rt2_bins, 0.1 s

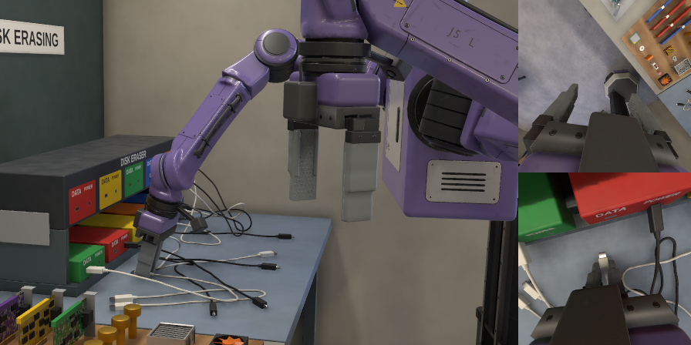R 593 -130 877, 27 -4 -96, -17 -98 0, 16. L 257 523 1161, 0 0 -100, 48 -88 0, 94. Base. Camera 281 1201 1292, 7 -99 -16, -100 -7 2

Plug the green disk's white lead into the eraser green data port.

0 127 128 134 128 128 128 255 128 128 128 128 128 128 0 128 128 128
